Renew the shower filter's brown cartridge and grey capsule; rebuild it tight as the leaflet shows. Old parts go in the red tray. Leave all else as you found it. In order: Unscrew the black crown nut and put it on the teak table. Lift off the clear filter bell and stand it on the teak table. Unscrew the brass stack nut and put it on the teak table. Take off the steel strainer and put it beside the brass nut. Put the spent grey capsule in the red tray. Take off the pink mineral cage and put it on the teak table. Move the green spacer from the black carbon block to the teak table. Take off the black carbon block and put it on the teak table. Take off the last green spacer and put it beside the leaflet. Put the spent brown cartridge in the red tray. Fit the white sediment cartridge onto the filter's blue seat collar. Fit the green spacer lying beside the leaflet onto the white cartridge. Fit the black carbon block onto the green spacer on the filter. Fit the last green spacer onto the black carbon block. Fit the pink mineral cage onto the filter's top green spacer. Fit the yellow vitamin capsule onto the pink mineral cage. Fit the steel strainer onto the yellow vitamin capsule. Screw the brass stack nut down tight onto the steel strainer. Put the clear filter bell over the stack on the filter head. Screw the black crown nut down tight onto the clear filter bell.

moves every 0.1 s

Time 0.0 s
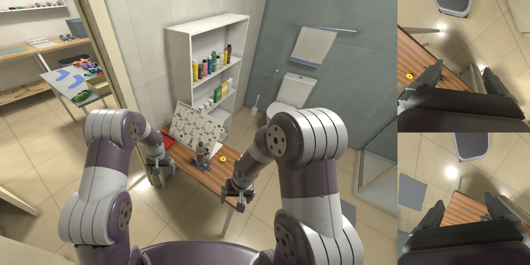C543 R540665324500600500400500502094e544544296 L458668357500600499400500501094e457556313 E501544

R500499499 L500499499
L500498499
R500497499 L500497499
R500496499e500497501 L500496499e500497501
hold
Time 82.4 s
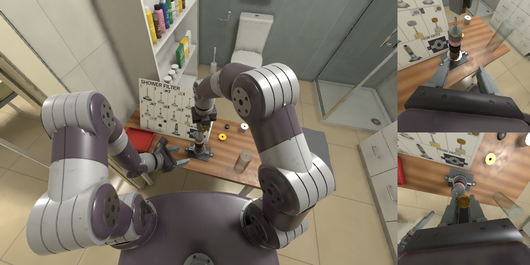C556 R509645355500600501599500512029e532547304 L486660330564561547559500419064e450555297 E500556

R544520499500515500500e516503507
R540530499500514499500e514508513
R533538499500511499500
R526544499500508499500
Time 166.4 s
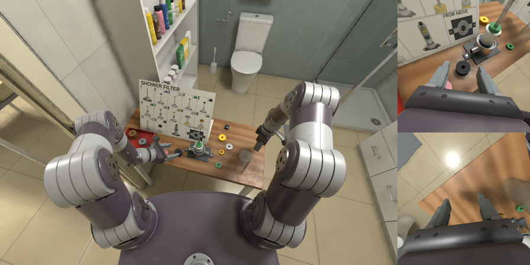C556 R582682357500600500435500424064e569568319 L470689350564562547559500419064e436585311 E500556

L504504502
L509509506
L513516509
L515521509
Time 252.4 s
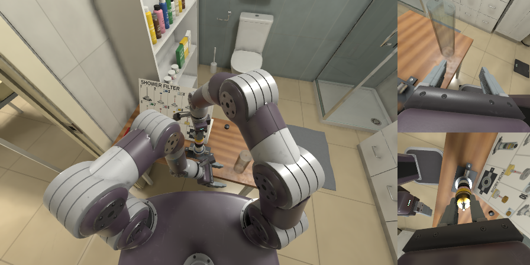C556 R502656354500600500486500599030e526553309 L530677311579562505507500400078e479573300 E500556

hold
hold
hold
hold
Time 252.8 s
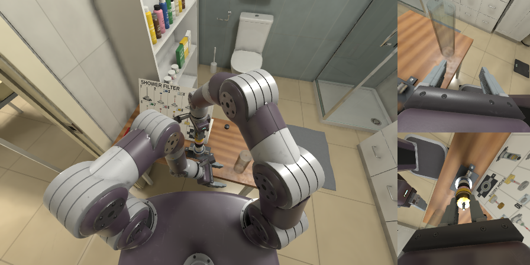C556 R502656354500600500459500591029e526553309 L530677311579562505507500400078e479573300 E500556

R500499499500500500515 L502495502500499500500
L504489505500498500500
R500494499 L507481510500496500500
R500486499 L510473516500493500500
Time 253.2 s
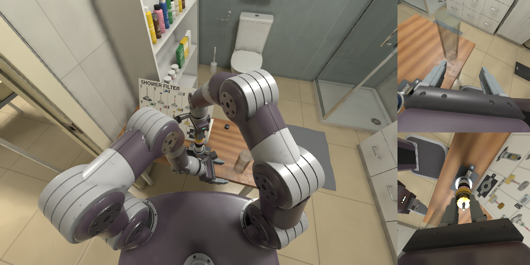C556 R502656354500600499459500591029e526553308 L532671315578562509511500401078e479569298 E500556

R501471500 L514467521500491500500
R504459503501499500521 L519466522500490500500
R501500497500500500500 L496508491500503500500
L487522482500507500500
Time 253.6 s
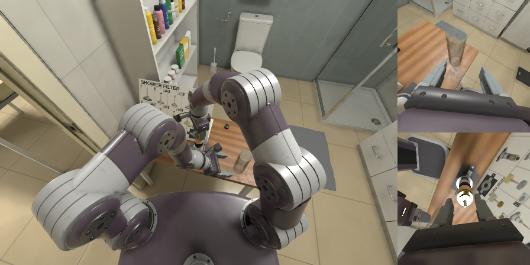C555 R502654354500600499458500591050e526552309 L533668317577563511515499401078e478563296 E500556

hold
hold
R500500498500500500479
hold
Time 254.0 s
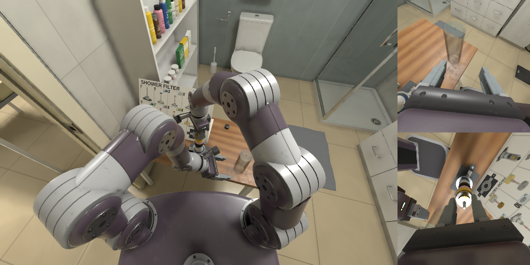C556 R502655354500600500458500591030e526553308 L533668317578562511514500401078e478565296 E500556

L500500499
R501495497500500500520 L503498502500499500500
R501489497 L508495505501498500500
R504480501500498500500 L515491511501496500500
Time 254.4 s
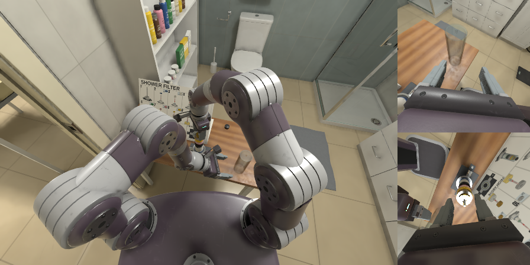C556 R502653354500600500458500591050e527551307 L534668318578562512516500401078e479565296 E500556

R509473505500496499500 L523487519500494500500
R519482512500491499500 L525487521500493500500
R532504520499484500500 L519490516500494499500
R540522524499481500500 L511493509
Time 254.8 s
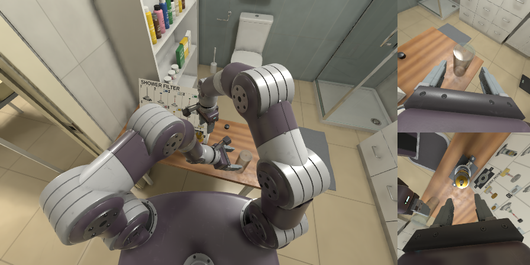C556 R512649361500600499443501582050e531550309 L544663327577561520525500403078e482563295 E500556

R542527525500480500500 L504496504501499500500
R542527525501479499500
R542527524501479499500
R541527524501480500500
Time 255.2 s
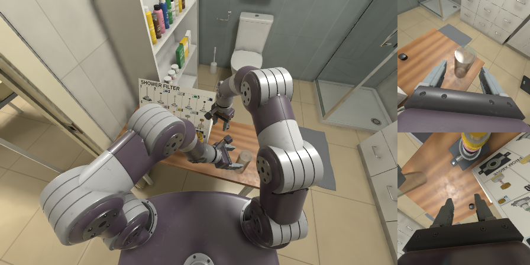C556 R528659370500600499423501564050e539558319 L544662328576561520525501403078e482563294 E500556

R542527525501480500500
R542527525501479499500 L500500499
R542528525501479499500
R540527524501480499500
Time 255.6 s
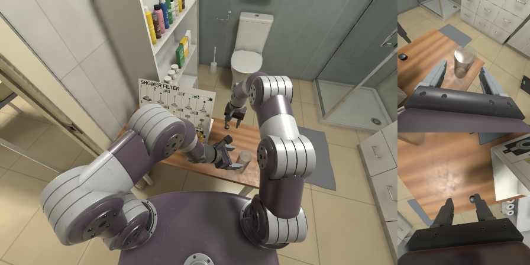C556 R546671382500600499407500538050e548570329 L544662327576561520525501403078e482563294 E500556

R538525523501482499500
R531520519501485499500
R521513513501489500500
R511507506501494500500
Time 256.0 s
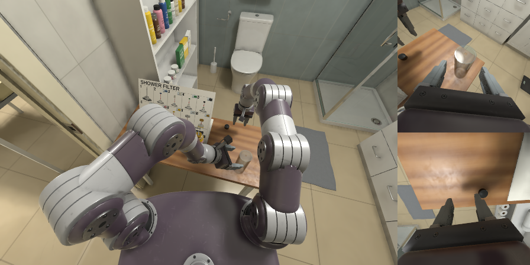C556 R560680390499600499401499515050e555582335 L544662327576562520525501403078e482563294 E500556

hold
hold
R499499500501500499500
hold
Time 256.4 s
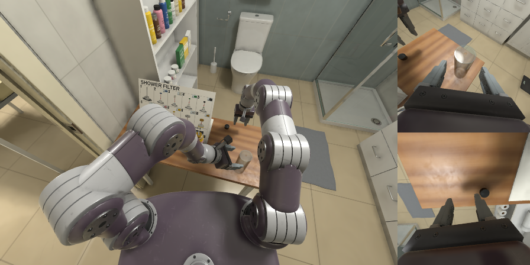C556 R560680391500600500401500514050e556583335 L544662327576561520525501403078e482563294 E500556

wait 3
R499498499
L498499499
hold
R499499499
hold
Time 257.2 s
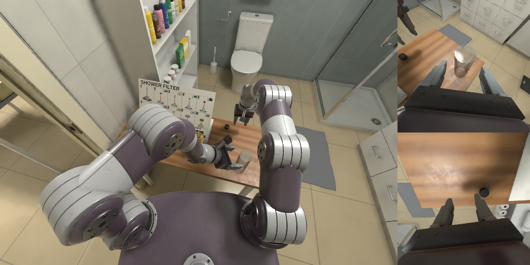C556 R560680391500600500401500514050e555583335 L544662327576561520525501403078e482563294 E500556

R499499499500497500500 L500500499
R499499499500480500500 L504503500
R499499499500462500500 L508506501
R499499499500454500500 L515512503
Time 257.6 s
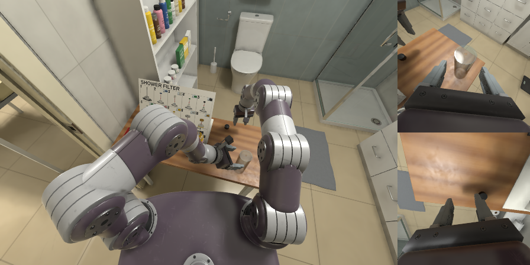C556 R560680391500600500401500485050e555583335 L546664328576562520525501403078e484564295 E500556

R500499500500453500500 L521515504
R500499500500453500500 L523513505
R499499499500452500500 L522510505
R499499498500452500500 L517506504
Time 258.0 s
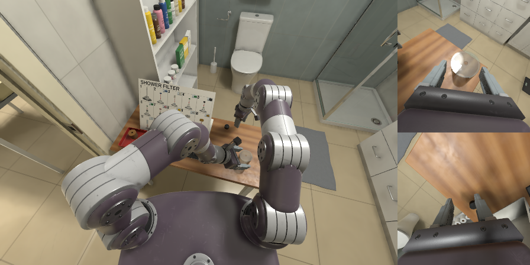C556 R560680391500600500435500424050e555583335 L555670330576562520525501403078e490571297 E500556

R499499499500452499500 L512502502
R499498499500452499500 L506500501
R499498499499452500500
R499499499499453500500 L499498499
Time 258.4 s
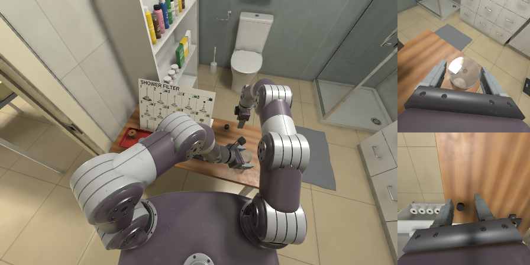C556 R560680391500600500501500400050e555583335 L559671331576562520525501403078e492573298 E500556

R499499499500453500500
R499499499500452500500
R500499499500452500500
R499499499500453500500
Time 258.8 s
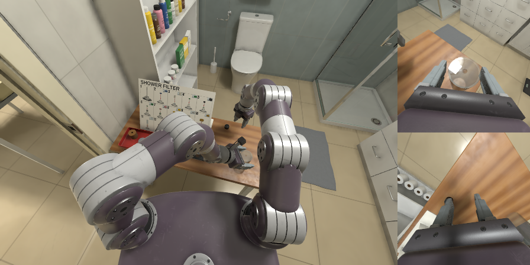C556 R560680391500600500566500425050e555583335 L559671331576562520525501403078e492573298 E500556

R499499499500456500500
R499499499500472500500
R499499499500490500500
hold
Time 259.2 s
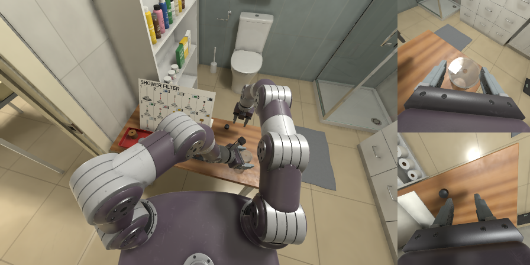C556 R560680391500600500591500459050e555583335 L559671331576562520525501403078e492573298 E500556

hold
L499499499500500500460
L499499499500500500460
L499499499500500500460
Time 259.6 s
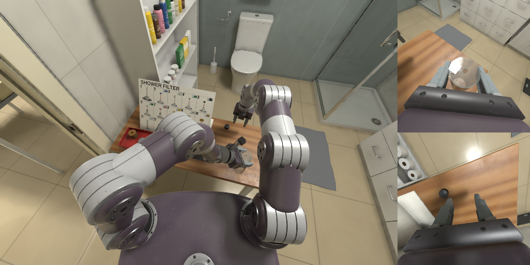C556 R560680391500600500591500459050e555583335 L559671331576562520525501403061e492573298 E500556

L499499499500500500490
L499498499500500500490
L499493499500500500490
L499485500
L495472501
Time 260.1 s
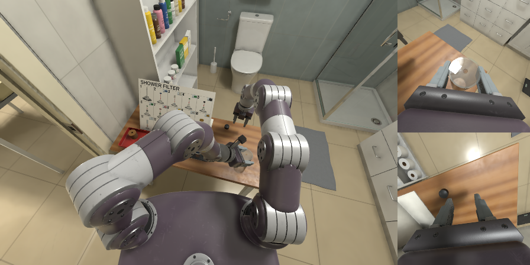C556 R560680391500600500591500459050e555583335 L558667331576562520525501403061e491570297 E500556

L491461503500498499500
L481457507500494500500
L473457512500490500500
L467459515500489500500
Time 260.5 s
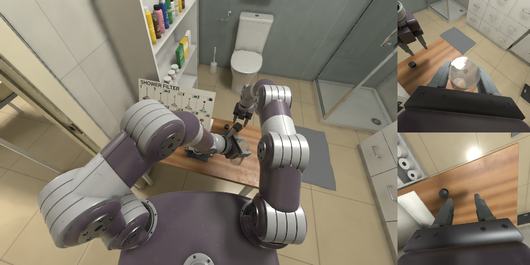C556 R560680391500600499591500459050e555583335 L550649335574561528535500406061e482557291 E500556

L465460517500488500500
L464461517500488500500
L464461517500488500500
L464461517500488500500
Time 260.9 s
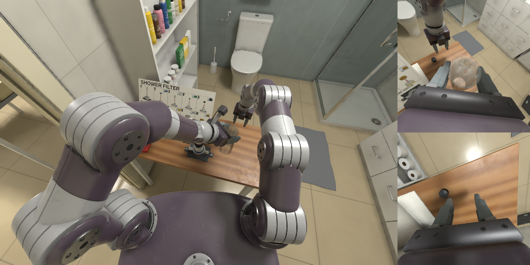C556 R560680391500600499591500459050e555583335 L535632343568561540551500414061e470545283 E500556

L463461517500487500500
L463462517500487500500
L462464518500487500500
L460469519500490501500
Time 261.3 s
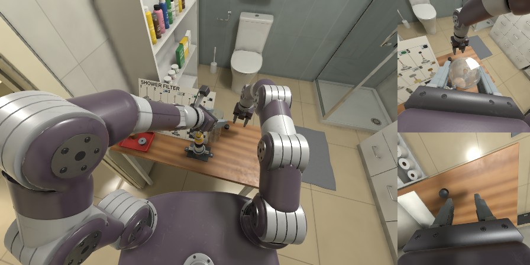C556 R560680391500600500591500459050e555583336 L519617350560561551565499424061e461536274 E500556

R500499499 L459477519500493501500
L465491516
L474505512
L486515506
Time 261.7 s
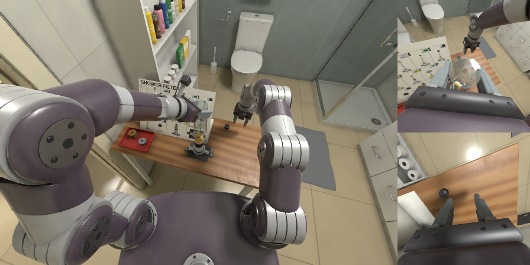C556 R560680391500600500591500459050e556583335 L506615357558562553568500427061e459533274 E500556

L495521502
L499524499
L499524499
L499527499
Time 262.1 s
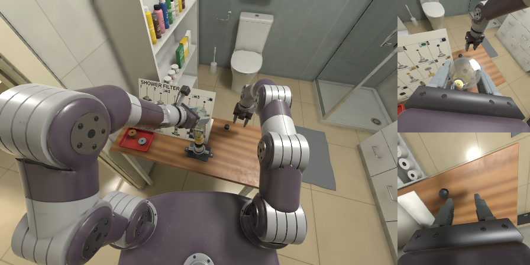C556 R560680391500600500591500459050e556583335 L505626357558562554568500427061e460538279 E500556

L499530498
L499532498
L500532499
L500532499
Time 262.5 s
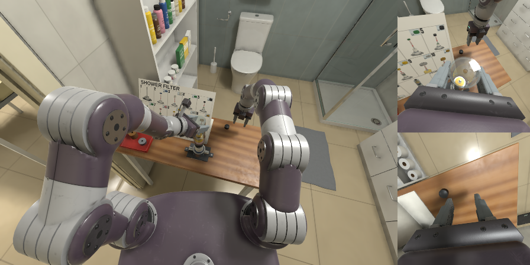C556 R560680391500600500591500459050e556583335 L505640357558562554568500427061e462545287 E500556

L499532499
L499532498
L499531498
L500525499
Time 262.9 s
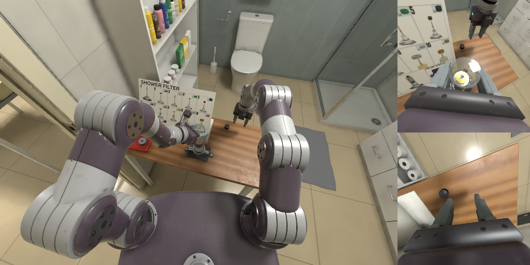C556 R560680391500600500591500459050e556583335 L505654357557562554568500427061e464554295 E500556

L500517499
L499508498
hold
hold
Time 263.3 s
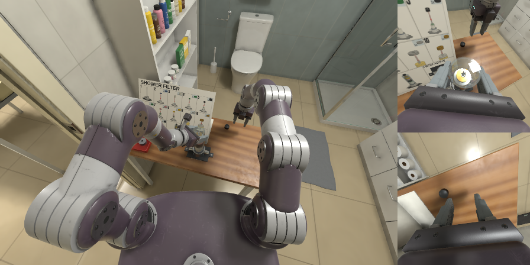C556 R560680391500600500591500459050e556583335 L505657357557562554568500427061e465558298 E500556

L500499499
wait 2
L500500499
L500501499
L499503499
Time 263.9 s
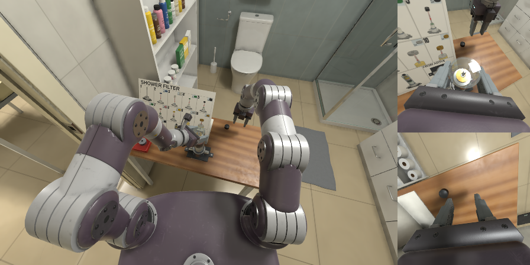C556 R560680391500600500591500459050e556583335 L505658357557562554568500427061e465558298 E500556

L499503499
L500503499
L500503499
L500503499
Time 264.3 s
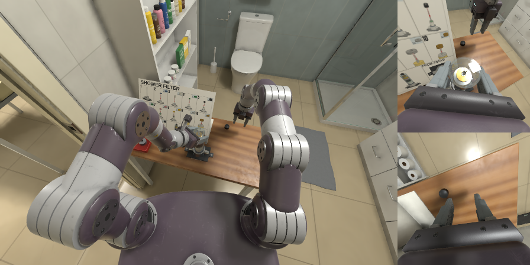C556 R560680391500600500591500459050e556583335 L505660357557562554568500427061e465560299 E500556

L499503499
L499503499
hold
L499499499
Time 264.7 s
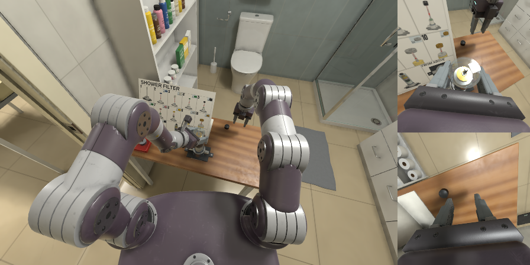C556 R560680391500600500591500459050e555583335 L505661357557562554568500427061e465560300 E500556

hold
L500499499
hold
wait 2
L499499499500500500511
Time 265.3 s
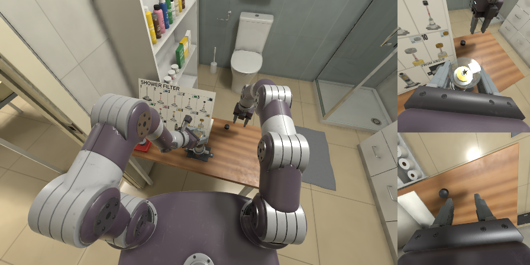C556 R560680391500600500591500459050e556583335 L505661357557562554568500427061e465560300 E500556

hold
hold
hold
R499499499 L499499498
R496501501500499500500 L496497494
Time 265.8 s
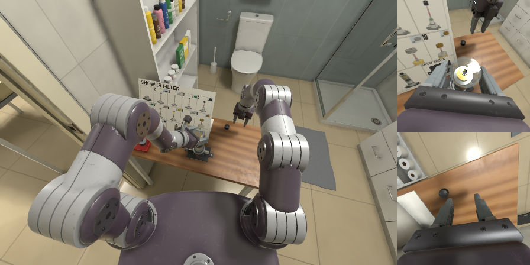C556 R560680391500600500591500459050e555583335 L505661356557562554568500427072e465560300 E500556

R491503504500498500500 L490494489
R483507507500496500500 L481489482
R476510510501495500500 L474486476500500500522
R473512512501495500500 L468487470500501500500
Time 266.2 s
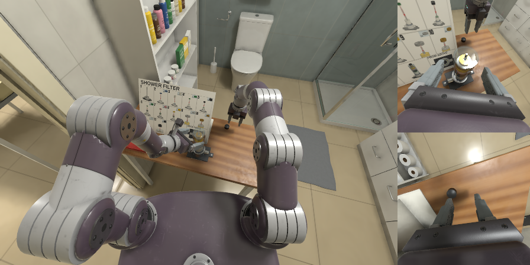C556 R553684394500600499593500464050e552588337 L498657350557562554569500427089e460555294 E500556

R475512512501495500500 L466491466500502500500
R482509509501496500500 L468498467500503500500
R489505505500497500500 L473503471500504500500
R495501502 L481504478
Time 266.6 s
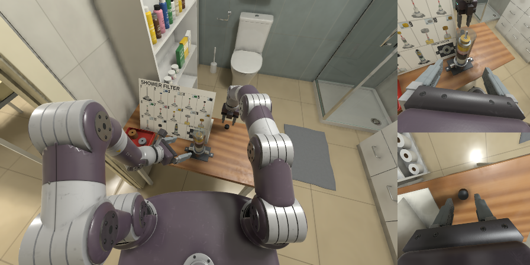C556 R545688398500600499595499469050e547595340 L484655335560561552565500424094e452552289 E500556

L489503486500502500500
L495501493
hold
hold
hold
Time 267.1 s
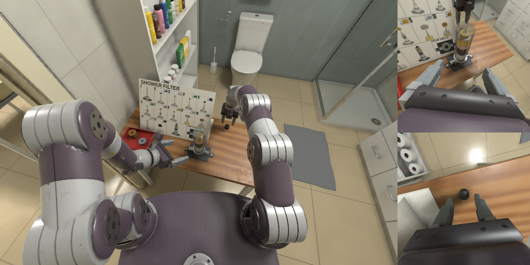C556 R545688398500600499595500469050e547595340 L481656333561561551564500423094e449552288 E500556

hold
hold
R501499499 L501499499
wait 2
R500500499
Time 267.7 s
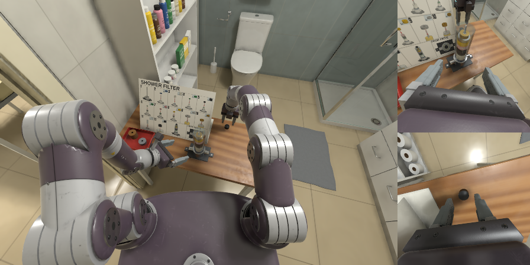C556 R545688398500600499595500469050e547595340 L482656333560561551564500423094e450552288 E500556

R500504499
R500510499
R500518499
R500522499
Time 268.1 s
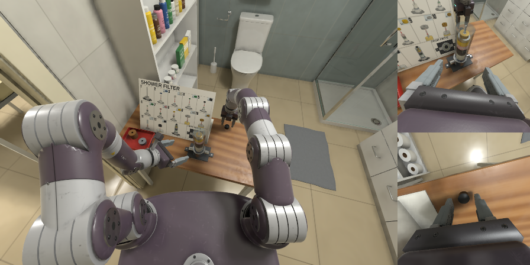C556 R545694398500600499595500469050e547599340 L482656333560561551564500423094e450552288 E500556

R500519499
R500513499
R500507499501500500500
hold
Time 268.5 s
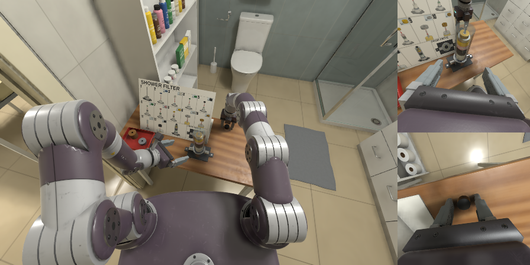C556 R545699398500600499595500469050e547604341 L482656333560561551564500423094e449552288 E500556

hold
R500498499
R500499499500500500460
R500499499500500500460
